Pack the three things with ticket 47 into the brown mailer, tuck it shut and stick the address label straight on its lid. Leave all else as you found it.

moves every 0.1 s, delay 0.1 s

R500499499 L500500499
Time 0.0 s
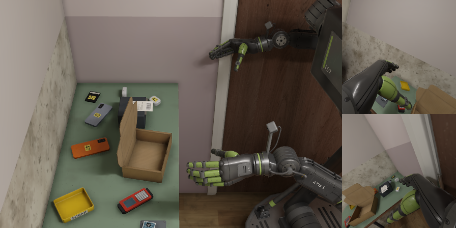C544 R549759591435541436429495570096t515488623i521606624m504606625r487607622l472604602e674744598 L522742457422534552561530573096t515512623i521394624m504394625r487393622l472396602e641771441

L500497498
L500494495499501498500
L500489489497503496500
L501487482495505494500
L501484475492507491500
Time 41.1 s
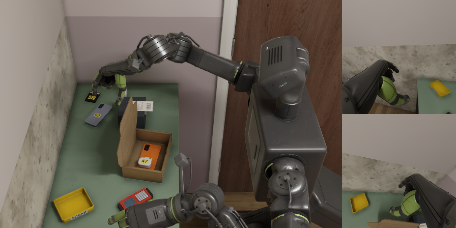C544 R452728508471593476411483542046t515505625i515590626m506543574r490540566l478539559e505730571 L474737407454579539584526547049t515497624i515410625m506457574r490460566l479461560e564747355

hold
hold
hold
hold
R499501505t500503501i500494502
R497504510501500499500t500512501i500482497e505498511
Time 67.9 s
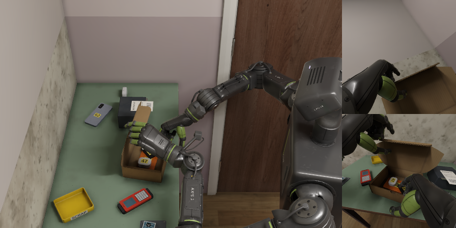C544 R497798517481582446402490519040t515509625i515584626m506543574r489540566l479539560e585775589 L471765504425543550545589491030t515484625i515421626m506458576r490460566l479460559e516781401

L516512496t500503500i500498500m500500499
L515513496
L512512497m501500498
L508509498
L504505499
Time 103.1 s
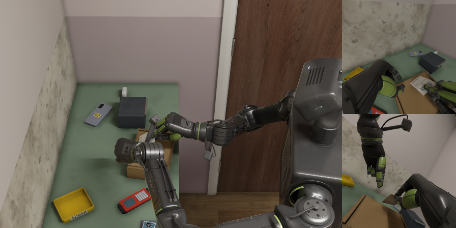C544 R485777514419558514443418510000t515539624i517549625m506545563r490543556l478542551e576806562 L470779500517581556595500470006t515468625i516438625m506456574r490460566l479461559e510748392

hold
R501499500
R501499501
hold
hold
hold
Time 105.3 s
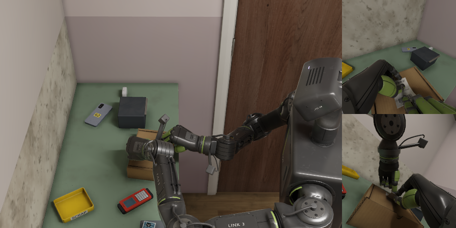C544 R490789512421558519444418514000t516539624i517550625m506545563r490543556l478542551e583813557 L477793515518579559596500471004t516466624i516438625m506456574r490460566l479461559e509756404

L502509499500500499500i499499501
hold
Lt497503501
hold
R500499500t503509497i501494498 Lt497503500i498497500
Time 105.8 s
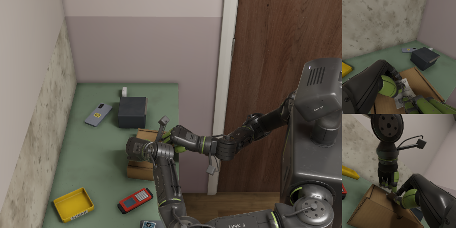C544 R490789511420558518444418514000t516540624i517550625m506545563r490543556l478542551e583813557 L476793515517578560596501471003t516466624i516440625m506456574r490460566l479461559e509757404

R499498500t501503499i500498499
R499497501t500499500i500501500 Lt497504500
R498496501t500497500i499503501 Lt497504501
Rt500495500i499506502 Li498497501
R501498500t499490500i497518502m500499505r500498503l500500503 Lt496504501
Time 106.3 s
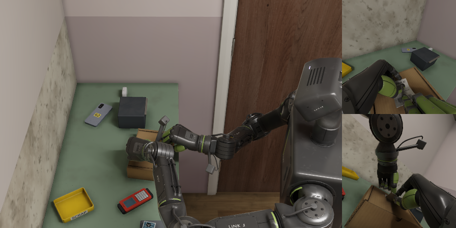C544 R489787512420558518444418514000t516537624i517551625m506545563r490543556l478542551e582812557 L476793515518578560596501471004t516467624i516439625m506456574r490460566l479461559e509757404

R504499499t499489500i499512500m500498507r500497504l500499503e500499502 Lt496505501
R506500499t498491499i499507499m500499509r500499504l501498506e501499503 Li498497501
R507499499t499495499m500500503r500499506
R507500499i500500499m500500502l500500503
R507500498m500500502r500499505l500500502
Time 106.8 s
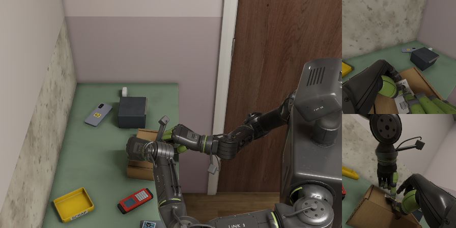C544 R491788511420558519444418514013t514524624i515562626m506543571r490541563l479540557e582812558 L477793515518578560596500471009t516471625i515439626m506456574r490460566l479461559e509757404

R507499498t500501500r500500502l500500502 Lt496498500
R507499498t501502500m500500502 Lt496497499
Rt501503500r500500501 Lt496494499
R503498498500500500500t501503500l500499501 Lt496493498
Rt501503500 Lt496491498
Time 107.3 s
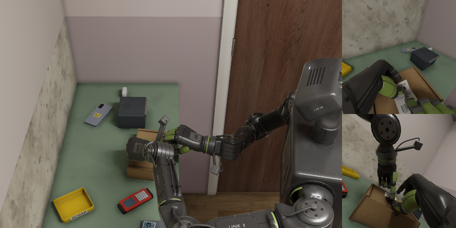C544 R493788511420557519444418513011t514526624i515562625m507543574r490540566l478540559e584813558 L477793515518578560596500471012t515474626i515438626m506456574r490460566l479461559e509757404

R502499499 Lt496490497
Rt501502500 Lt496489497
Lt496488497
L500511499t496491498
R502499500t500502500 L501512499t497495499
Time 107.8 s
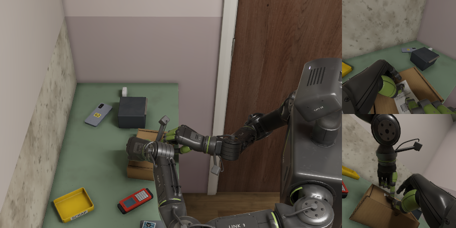C544 R494788511420557519444418513009t515529624i515562625m507543574r490540566l478539560e584813557 L477793515518578560596501471003t514465623i515438626m506456574r490460566l479461559e509757404

R502500500t500504500
R502501500 Lt497499499
R503501500 Lt498500500i499499500
R503500500
Lt498501500
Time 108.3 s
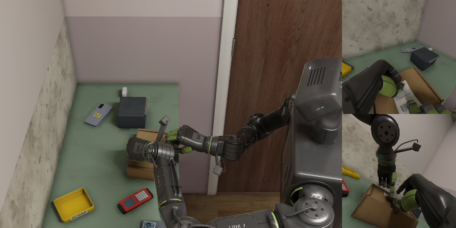C544 R495788511420557519444418513005t515532624i515562625m507543574r490540566l478539560e585813557 L477793515517578560596501471001t514464623i515439626m506456574r490460566l479461559e509757404

Lt498502501
Lt498503501
Lt498504501
Lt498505501
Lt498506501
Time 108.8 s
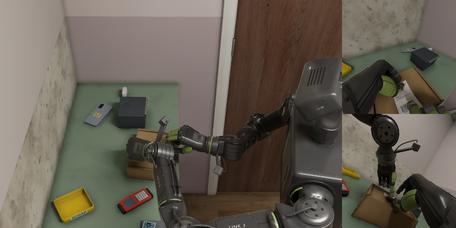C544 R495788510420558519444418513005t515533624i515562625m507543574r490540566l478539560e585813557 L477793515518578560596501471001t515464623i516439625m506456574r490460566l479461559e509757404

R499500500
Lt498507502
R499500500 Lt498507502
Lt498508502
hold
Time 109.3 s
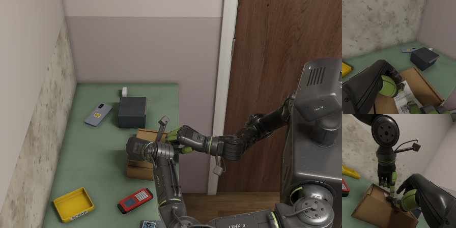C544 R495788511420558519444418513005t515533624i515562625m507543574r490540566l478539560e585813557 L476793515518578560596501471002t515465624i516439625m506456574r490460566l479461559e509757404

Lt497508502i498497501
R500497501 Lt497508502
R502493503t500498500i500502500 Lt496508502
R503487509500500498500t500486500i500513500 Lt496508501
R504480516499500496500t500477500i500522500
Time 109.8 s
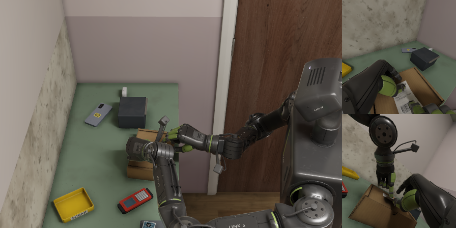C544 R496786511421558519444418513006t515531624i516563625m507543574r490540566l478539560e585813558 L476793515518578560596501471004t516467625i516440625m506456574r490460566l479461559e509757404

R503475524499500491500e487482518 L502510499497499499500
R502474530498500487500e481474523 L502506499497497500500t495507501i498496501
R502473533497500484500 L503500499497495500500i498496500
R503473533498500483500 L503492499497492501500t495505500i498496500
R503475530498499484500 L509487498498492502500
